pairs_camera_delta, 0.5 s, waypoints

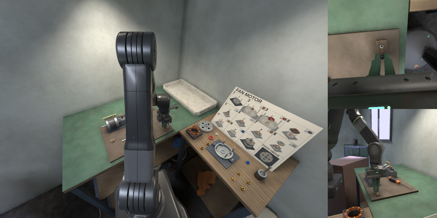R 1 119 833, 0 75 66, 53 56 -64, 8. Camera 1528, 0 -75 -66

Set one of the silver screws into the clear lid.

position x=-64 y=-31 z=-77 grip=-1
